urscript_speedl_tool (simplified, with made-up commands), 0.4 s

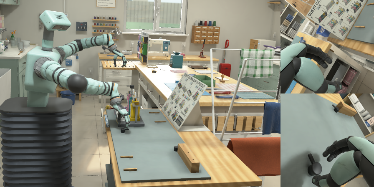R -66 579 1640, 0 100 0, 64 0 -77, 41, tips 12 12 104, 20 67 105, 5 66 105. L -130 358 2250, 0 100 0, -98 0 18, 39, tips 13 -13 104, 20 -65 105, 5 -65 105. Base. Camera 631, 1 24 97, 100 -5 0

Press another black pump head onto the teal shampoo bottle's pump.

right: speedl(in_tool([0.004, -0.003, 0.051, -0.02, 0.01, 0.00]), a=5)
right: rq_move(157)
right: set_thumb([0.000, 0.013, 0.000])
right: set_index([0.000, -0.013, 0.000])
right: set_middle([0.000, -0.014, 0.001])
left: speedl(in_tool([0.000, 0.000, 0.000, 0.00, 0.00, 0.00]), a=5)
left: rq_move(129)
left: set_thumb([0.000, 0.000, 0.000])
left: set_index([0.000, 0.000, 0.000])
left: set_middle([0.000, 0.000, 0.000])
set_base([0.000, 0.000, 0.000])
